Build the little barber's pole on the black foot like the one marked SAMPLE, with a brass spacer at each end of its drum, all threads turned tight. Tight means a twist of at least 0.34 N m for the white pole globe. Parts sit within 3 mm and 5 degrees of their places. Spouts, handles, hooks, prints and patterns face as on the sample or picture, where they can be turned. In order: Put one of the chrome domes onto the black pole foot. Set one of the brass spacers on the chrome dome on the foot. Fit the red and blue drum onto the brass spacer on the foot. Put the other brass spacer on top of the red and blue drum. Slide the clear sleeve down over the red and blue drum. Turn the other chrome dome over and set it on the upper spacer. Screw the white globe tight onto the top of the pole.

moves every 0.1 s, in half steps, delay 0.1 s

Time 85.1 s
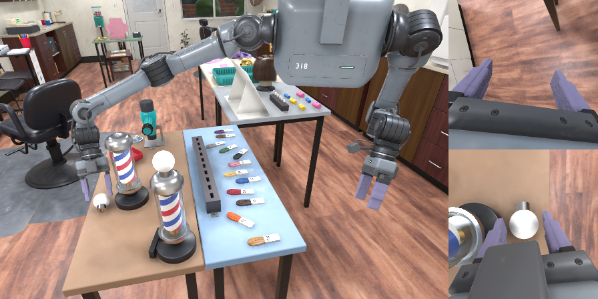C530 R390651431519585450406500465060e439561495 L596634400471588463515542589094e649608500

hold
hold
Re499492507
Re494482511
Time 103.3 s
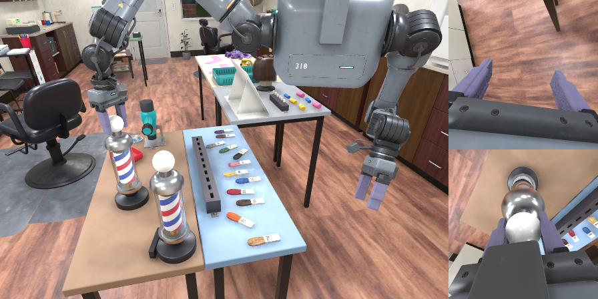C530 R413592442500600500560500580050e454476490 L595634400471588463515542589094e649608500

R506518504500612500500
R506518504500612500500
R506518504500612500500
R506518504500612500500
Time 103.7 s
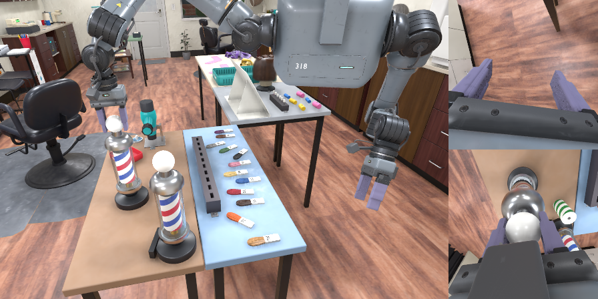C530 R413592442500600500600500497050e448483498 L595634400471588463515542589094e649608500

R506518504500612500500
R504518505500612500500
R504518505500612500500
R504518505500612500500
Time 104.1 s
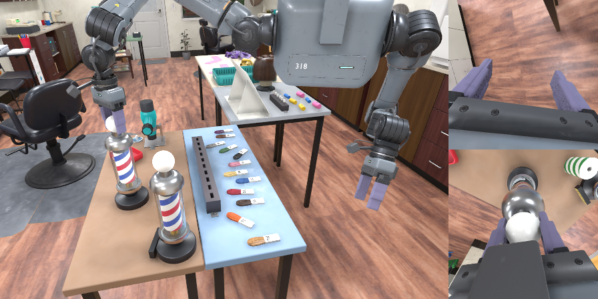C530 R413592441500600500572500431050e446488501 L596634400471588463515542589094e649608500

R504518505500612500500
R506518504500612500500
R506518504500612500500
R504518505499612498500
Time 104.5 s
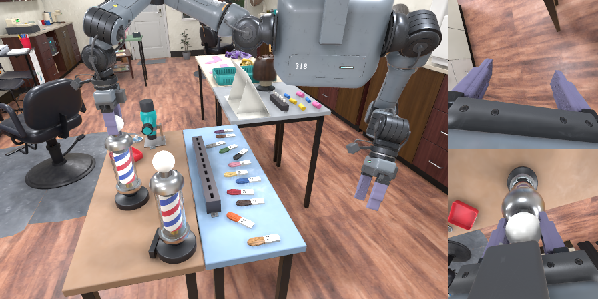C530 R413592441499600500487500401050e442497506 L595634400471588463515542589094e649608500

R504518505499612498500e492522506
R504518505499612498500e498506501
R504518505499612498500e496510502
R504518505500612500500e498504501
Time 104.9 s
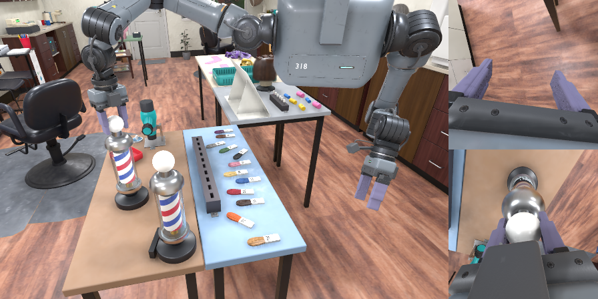C530 R413592441500600500424500435050e441499506 L595634400471588463515542589094e649608500

R504518505500612500500e496510502
R504518505500612500500e498506501
R504518505500612500500e496508502
R504518505500612500500e498502501
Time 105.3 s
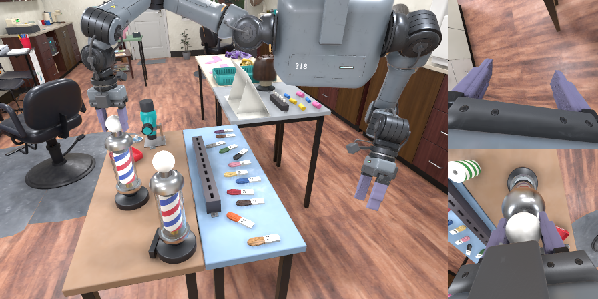C530 R413592441500600500401500514050e441499506 L595634400471588463515542589094e649608500

R506518504500612500500e497510503
R506518504500612500500e499506503
R503514503500612500500e498506501
R501504502500612500500e494518505
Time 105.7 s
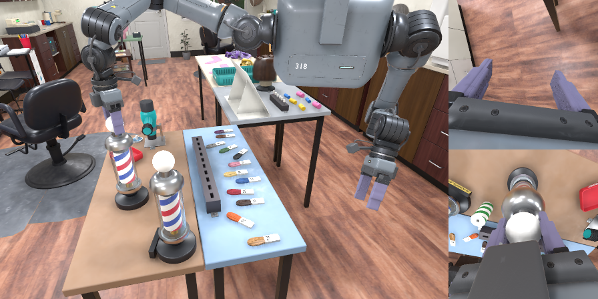C530 R413592441500600500444500583050e441499506 L595634400471588463515542589094e649608500

R500500500500588500500
R500500500499542498500
hold
hold
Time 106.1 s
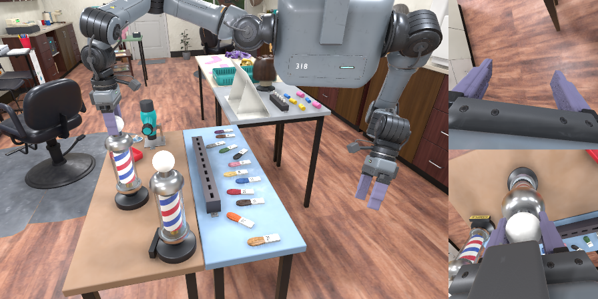C530 R413592441500600500491500600050e440502507 L596634401471588463515542589094e649608500

R500500500500500500521
hold
hold
hold
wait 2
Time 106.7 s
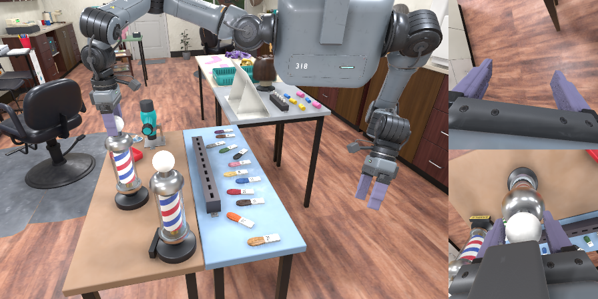C530 R413592441500600500491500600069e440502507 L596634401471588463515542589094e649608500

R500500500500492500500
R500500500500454500500
R500500500500412500500e509474491
R500500500500394500500
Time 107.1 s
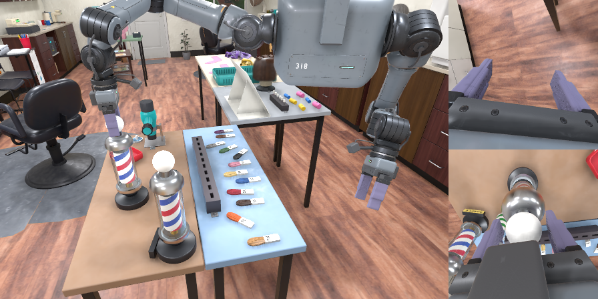C530 R413592441500600500467500594071e440501507 L596634401471588463515542589094e649608500

R500500500500390500500
R500500500500390500500
R500500500500390500500e512466484
R500500500500390500500
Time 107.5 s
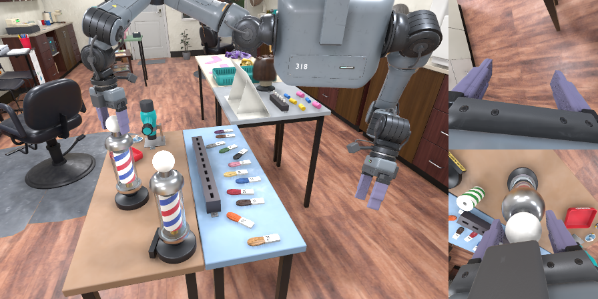C530 R413592441500600500408500539071e442495504 L596634401471588463515542589094e649608500

R500500500500390500500
R500500500500388500500
R500500500500388500500e519466478
R500500500500390500500
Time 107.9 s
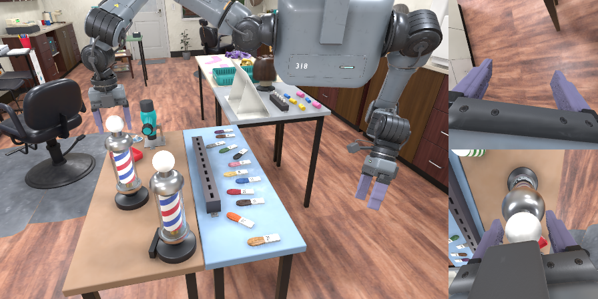C530 R413592441500600500410500457071e445488501 L596634401471588463515542589094e649608500

R500500500500390500500
R500500500500390500500
R500500500500390500500
R500498500498390501500e521470473
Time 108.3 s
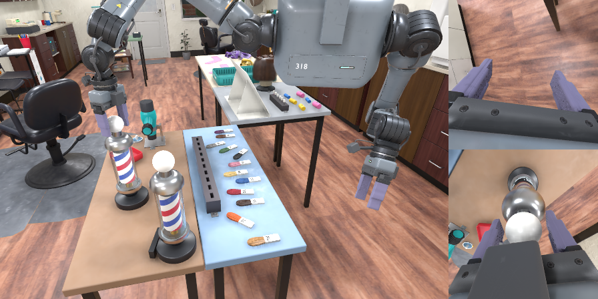C530 R413592442500600500471500404071e449482496 L596634401471588463515542589094e649608500

R500500500500390500500
R500500500500390500500e512484484
R500500500500390500500e505496496
R500500500500390500500e501498502
